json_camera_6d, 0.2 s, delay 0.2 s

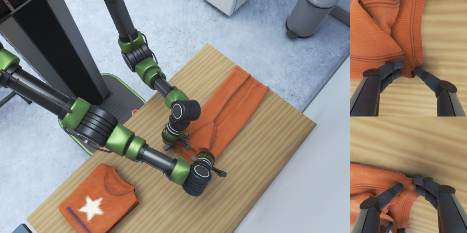R 106 198 1083, 5 29 95, -41 88 -25, 22, tips 0 -20 146, 12 18 147, -12 20 146. L 6 105 1117, 11 36 93, -77 63 -15, 21, tips 0 19 146, 12 -17 147, -12 -20 147. Base. Camera 1102, 1 -35 -94
{"right": {"position": [0.106, 0.198, 1.083], "rotation": [0.911, 0.377, -0.166, -0.409, 0.878, -0.248], "gripper": 0.022, "thumb": [0.000, -0.020, 0.146], "index": [0.012, 0.018, 0.147], "middle": [-0.012, 0.020, 0.146]}, "left": {"position": [0.006, 0.105, 1.117], "rotation": [0.634, 0.693, -0.342, -0.765, 0.626, -0.151], "gripper": 0.021, "thumb": [0.000, 0.019, 0.146], "index": [0.012, -0.017, 0.147], "middle": [-0.012, -0.020, 0.147]}, "base": [0.000, 0.000, 0.000]}

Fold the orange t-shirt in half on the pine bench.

{"right": {"position": [0.108, 0.196, 1.087], "rotation": [0.911, 0.378, -0.166, -0.410, 0.878, -0.246], "gripper": 0.006, "thumb": [0.000, -0.012, 0.146], "index": [0.012, 0.009, 0.147], "middle": [-0.012, 0.013, 0.146]}, "left": {"position": [0.009, 0.104, 1.119], "rotation": [0.634, 0.694, -0.341, -0.766, 0.625, -0.152], "gripper": 0.004, "thumb": [0.000, 0.009, 0.146], "index": [0.012, -0.007, 0.146], "middle": [-0.012, -0.013, 0.147]}, "base": [0.000, 0.000, 0.000]}
